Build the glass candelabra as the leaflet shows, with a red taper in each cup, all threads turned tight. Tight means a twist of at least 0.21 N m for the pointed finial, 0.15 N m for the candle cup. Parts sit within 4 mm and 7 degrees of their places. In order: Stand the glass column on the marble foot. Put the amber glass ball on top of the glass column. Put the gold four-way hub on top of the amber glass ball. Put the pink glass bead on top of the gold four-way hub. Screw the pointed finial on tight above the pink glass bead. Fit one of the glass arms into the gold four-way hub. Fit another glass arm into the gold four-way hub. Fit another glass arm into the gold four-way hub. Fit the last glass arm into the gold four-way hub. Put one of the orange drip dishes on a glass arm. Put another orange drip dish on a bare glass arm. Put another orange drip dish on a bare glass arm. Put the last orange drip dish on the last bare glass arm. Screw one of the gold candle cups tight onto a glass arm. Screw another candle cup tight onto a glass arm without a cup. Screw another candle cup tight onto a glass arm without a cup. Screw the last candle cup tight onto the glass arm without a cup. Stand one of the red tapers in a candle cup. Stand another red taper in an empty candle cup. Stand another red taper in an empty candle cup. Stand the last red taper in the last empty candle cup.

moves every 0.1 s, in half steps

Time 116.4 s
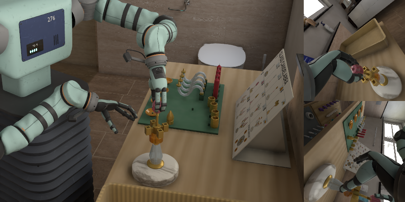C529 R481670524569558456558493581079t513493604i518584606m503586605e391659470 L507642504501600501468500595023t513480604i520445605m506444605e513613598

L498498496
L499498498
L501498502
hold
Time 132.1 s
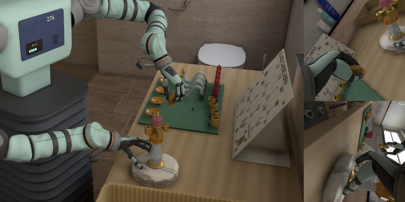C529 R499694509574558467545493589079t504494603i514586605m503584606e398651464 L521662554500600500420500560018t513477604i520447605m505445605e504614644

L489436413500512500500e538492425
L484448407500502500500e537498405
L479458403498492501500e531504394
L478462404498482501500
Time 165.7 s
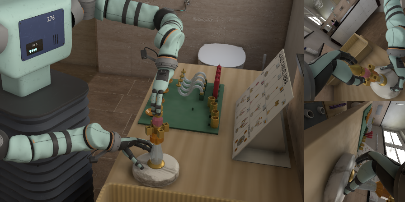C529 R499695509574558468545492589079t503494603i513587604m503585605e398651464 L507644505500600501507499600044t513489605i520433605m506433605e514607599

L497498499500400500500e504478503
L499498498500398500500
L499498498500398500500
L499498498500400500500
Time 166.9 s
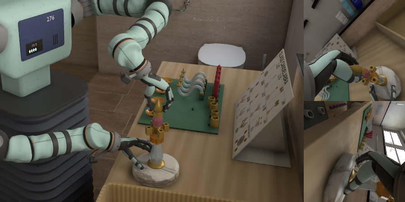C529 R499695509574558467545493589079t503495603i513587604m503585605e398651464 L507644504500600500400500492025t513480605i520443605m506443606e507587572

Lt500495500i500505500m500501500
L500498500500502500500t500497499i499501500m500502499
L500498500500506500500t501490498i499504499m499505498
L501498502500520500500t501484495i499507497m499509496
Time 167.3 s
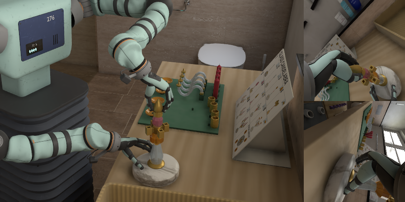C529 R499695509574558468545492589079t503495603i513587604m503585605e398651464 L507644504500600500400500496022t513479605i520444606m505444605e507588573

L501498502500538500500t501482494i499508497m499509496
L499498503500556500500t501482494i499509497m500510496
L499496503498570501500t501483495m500509497
L501496502498578501500t500484495
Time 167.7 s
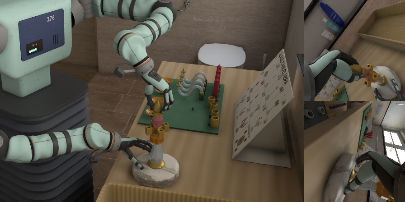C529 R499695509574558467545493589079t503495603i513587604m503585605e398651464 L507644504499600500409499540020t514477604i520445605m505444605e512595582

L501496502500580500500
L500496500498578501500
L500496500498578501500
L499496503498580501500
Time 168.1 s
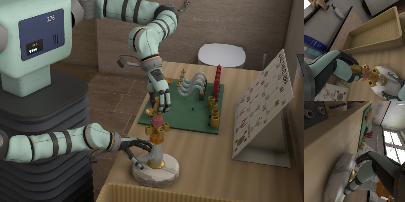C529 R499695509574558468545493589079t503494603i513587604m503585605e398651464 L507644504499600501447499585019t514477604i520445605m505445605e514602595

L499496503498580501500
L501496502498578501500
L501496502498578501500
L501496502498578501500
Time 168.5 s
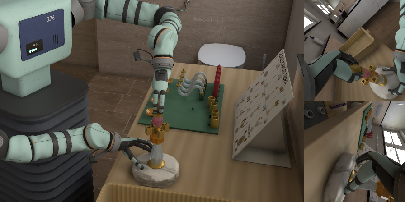C529 R499695509574558468545492589079t503495603i513587604m503585605e398651464 L507644505500600500504500600019t514477604i520445605m505444605e515605600

L500496500498578501500
L501496502498580501500t499484496e492522466
L501496502500580500500
L500496500500578500500
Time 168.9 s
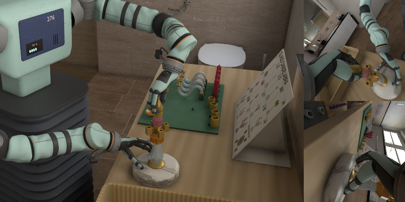C529 R499695509574558468545492589079t503495603i513587604m503585605e398651464 L507644505500600500560500580019t514477604i521445605m505444605e513609594

L500496500501578502500
L500496500501578502500
L500496500500576500500
L500496500499564498500
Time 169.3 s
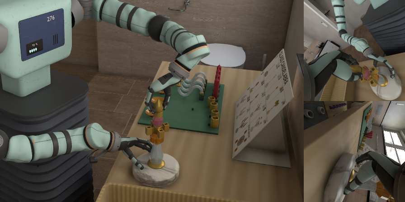C529 R499695509574558468545492589079t503495603i513587604m503585605e398651464 L507644505499600499594501534019t513477604i521445605m505444605e509607580

L498496501500546500500t499488496i499507498m500508497
L498496501502526499500t499496499i500502499m500503499
Lt500501500i500499500m500499500
Lt500501500i500498500m500498500
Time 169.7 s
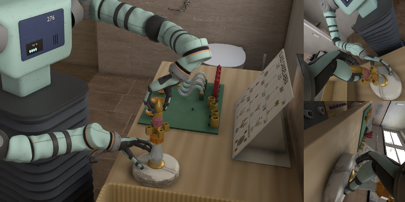C529 R499695509574558468545492589079t503495603i513587604m503585605e398651464 L507644505499600500598501518023t513479605i521444605m505443605e507605574

L501496502500500500500t500501500i500498500m500498500
Lt500501500i500497500m500498500
Lt500505500i500494500m500494500
Lt500511500i499490501m500490500
Lt500508500m500492500
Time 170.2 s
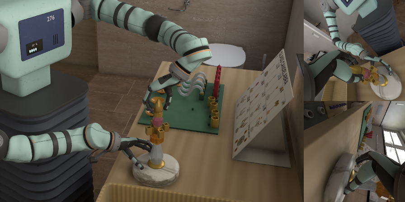C529 R499695509574558468545492589079t503495603i513587604m503585605e398651464 L507644505499600500598501518034t513484605i521437605m505437606e507605573

Li499495500
hold
hold
hold
L498498501500486500500
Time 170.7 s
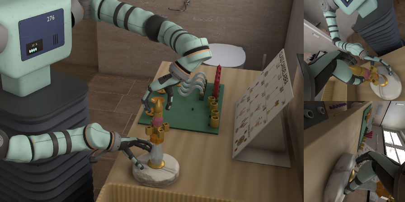C529 R499695509574558468545492589079t503495603i513587604m503585605e398651464 L507644505499600500598501518043t513488605i520433605m505432606e507605573

L498498501500468500500
L500498500502440499500
L501500502503414501500
L499500503500402500500
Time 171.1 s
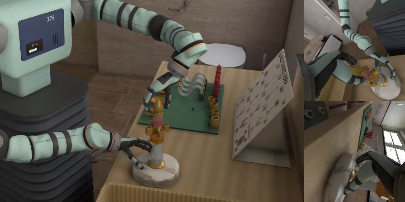C529 R499695509574558468545492589079t503495603i513587604m503585605e398651464 L507644505500600501581499558043t513489605i520433605m505432606e511608585

L499498503498398501500
L500498500498398501500
L499498498498398501500
L497498499498400501500
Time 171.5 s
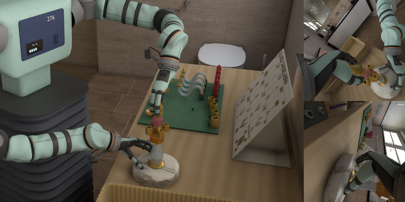C529 R499695509574558468545492589079t503494603i513587604m503585605e398651464 L507644505500600501517499599044t513489605i520433605m505432606e514606599

L497498499500400500500
L499498498500400500500
L499498498500398500500
L499498498502398499500
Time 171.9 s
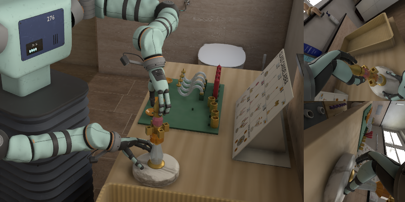C529 R499695509574558468545492589079t503494603i513587604m503585605e398651464 L507644505498600500444499583043t513489605i520433605m505432606e515599596

L501498497501400497500t500496500i500503500m500503500
L502498499501400497500t500494500i500505500m500506500
L500496500504402498500t500494500
L500496500504418498500t500495500i500505500m500506500
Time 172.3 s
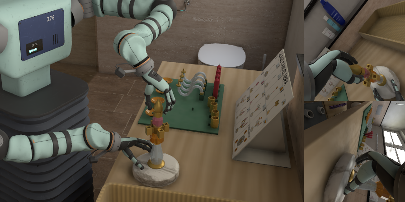C529 R499695509574558468545492589079t503494603i513587604m503585605e398651464 L507644504498600499402498522034t513484605i520437605m505437606e511591580

L500496500504438498500t500495500i500505500m500506500
L501496502502466499500i500505500m500506500
L501496502502490499500t500496500i500505500m500506500
Lt499495500i500505500m500501500
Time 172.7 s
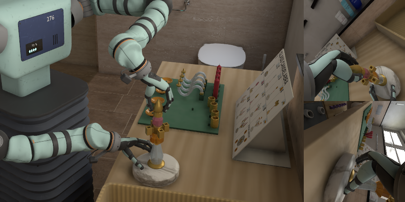C529 R499695509574558467545493589079t503495604i513587604m503585605e398651464 L507644504499600500400499493024t513480605i520442605m505443606e507586572

Lt499500500i500505500m500500499
L500498500500502500500t500496499i500501500m500504499
L500498500500506500500t501489497i499504499m500508498
L499498503500520500500t501486496i499505498m500509497
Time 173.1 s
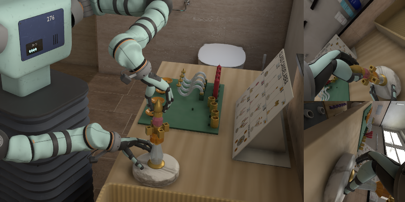C529 R499695509574558468545492589079t503495603i513587604m503585605e398651464 L507644504499600500400499495022t513478605i520444606m505444606e507586572

L499498503500536500500
L498498501498556501500t500487496i499507498m500509497
L498498501498572501500t499487496
L501498502498578501500t500487496
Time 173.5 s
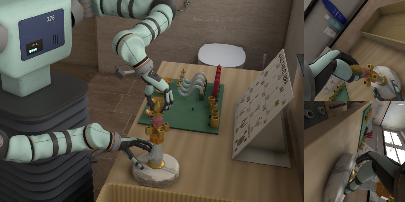C529 R499695509574558467545493589079t503495603i513587604m503585605e398651464 L507644504499600500406499534020t514477604i520444605m505444606e512593582

L501498502500578500500t500485496i499508498m500510496
L498496501500578500500t500483495m500510496
L498496501498578501500t500482495i499508498
L499498503498578501500
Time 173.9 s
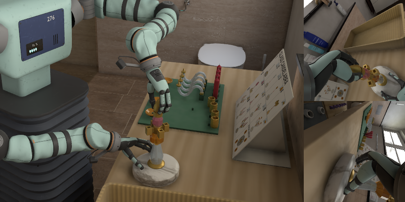C529 R499695509574558468545492589079t503494603i513587604m503585605e398651464 L507644504500600501442499581020t514477604i520445605m505445606e514600595

L499498503498578501500
L498498501499578503500
L500498500501578502500e499522507
L500498500500578500500
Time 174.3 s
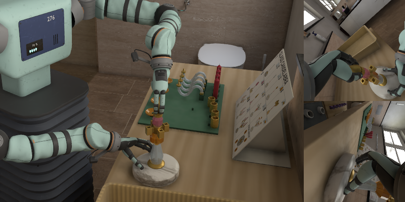C529 R499695509574558468545492589079t503494603i513587604m503585605e398651463 L507644505499600501497499600020t513477604i520445605m505444606e515604600

L500496500498578501500
L501496502498580501500
L500498500500580500500
L500498500500578500500
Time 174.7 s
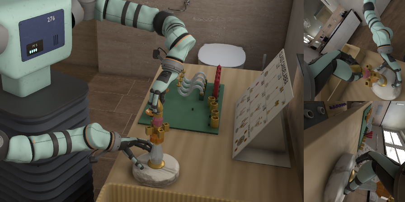C529 R499695509574558468545492589079t503494603i513587604m503585605e398651463 L507644505499600500554501584020t514477604i520445605m505444606e513608594

L498498501500578500500
L498498501499578498500
L500496500499576498500
L500496500501564497500
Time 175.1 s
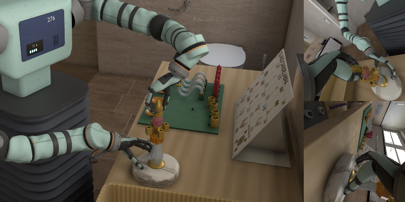C529 R499695509574558468545492589079t503494603i513587604m503585605e398651463 L507644505498600499592502539020t513477604i520445605m505444606e510607580

L498498501501548497500t500487496i499506498m500508497
L498498501502526499500t500495499i500502499m500503499
Lt499500500i500499500m500499500
L499496503501502497500t500501500i500498500m500498500
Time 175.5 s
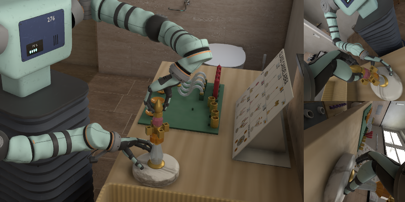C529 R499695509574558468545492589079t503494603i513587604m503585605e398651463 L507644505498600500598502518022t514479605i520445605m506444606e507605573

Lt499501500i500498500m500497500
Lt500501500i500497500m500497500
L500498500t500504499i500495500m500494499
Lt499510499i500490500m500491499
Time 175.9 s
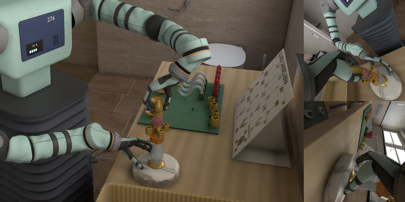C529 R499695509574558468545492589079t503494603i513587604m503585605e398651463 L507644505499600500598501517028t513481605i520441605m506440606e507605573

hold
Lt499505500
hold
hold
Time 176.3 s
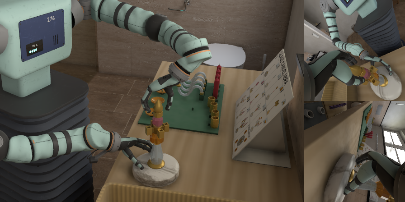C529 R499695509574558468545492589079t503495603i513587604m503585605e398651463 L507644505499600500598501517044t512489604i520433605m506433605e507605573

L501498502500486500500
L501498502503468501500
L501498502503440501500
L501498502500412500500
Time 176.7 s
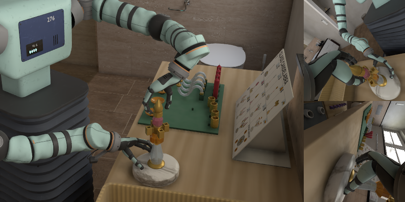C529 R499695509574558468545492589079t503495603i513587604m503585605e398651463 L507644505500600501587500550044t512489604i520433605m506432605e510607580

L500498500499402498500
L498498501500400500500
L498498501498398501500
L500498500498398501500
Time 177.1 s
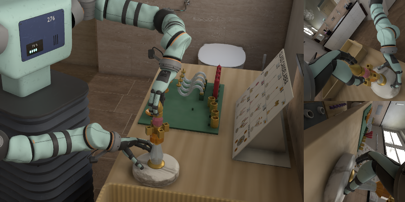C529 R499695509574558468545492589079t503494603i513587604m503585605e398651463 L507644505500600502527499596044t512489604i520433605m506432605e514606597

L499498498498400501500
L497498499500400500500
L497498499500400500500
L501496497499398498500e495480460
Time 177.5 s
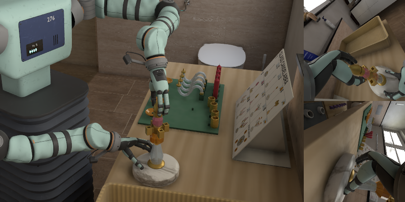C529 R499695509574558468545492589079t503494603i513587604m503585605e398651463 L507644505498600501453498588044t512489604i520433605m506432605e515599598

L501498497501398497500
L499498498502400499500t500497500i500503500m500502500
L500498500502400499500t500494500i500505500m500505500
L502496499504402498500
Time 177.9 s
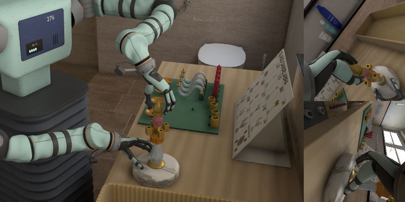C529 R499695509574558468545492589079t503494603i513587604m503585605e398651464 L507644504498600499405498531037t512485604i520436605m506436605e512593584

L502496499503418496500t500496500i500505500m500505500
L500496500503438496500t500496500i500505500m500504500
L498496501502466499500i500505500m500504500
Lt500496500i500505500m500504500
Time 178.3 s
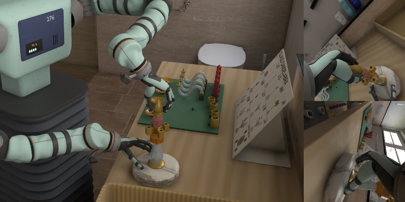C529 R499695509574558467545492589079t503495604i513587604m503585605e398651464 L507644504499600500400499493027t513481604i520442605m506441605e507585573

L501498502t500496500i500505500m500504500
Lt500496500i500505500m500504500
L501498502502502499500t500501500i500499500m500505500
L500498500502506499500t500496499i500502499m500501499
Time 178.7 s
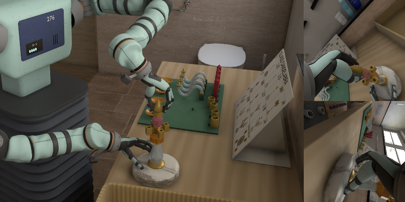C529 R499695509574558467545492589079t503495603i513587604m503585605e398651464 L507644504500600500400500494024t513481605i520444606m506444605e507585572

L500498500500520500500t501489497i499505498m500503498
L499498503498536501500t502482495i499509498m499506497
L499498503498556501500t501483495i499508498m499507497
L501498502500572500500i499508498m500508498
